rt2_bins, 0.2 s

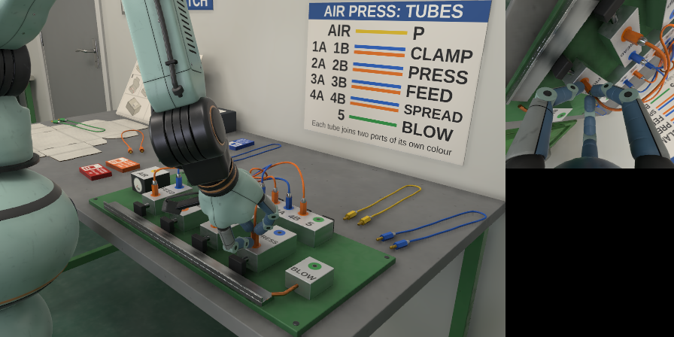R 153 -422 67, 60 3 -80, 80 4 60, 11, tips 0 -18 147, 9 5 143, -10 6 143. Base. Camera -382 -778 406, 78 52 -34, 55 -83 0

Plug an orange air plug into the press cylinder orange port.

0 127 128 131 128 128 128 194 128 128 128 132 130 129 123 130 129 128 128 128
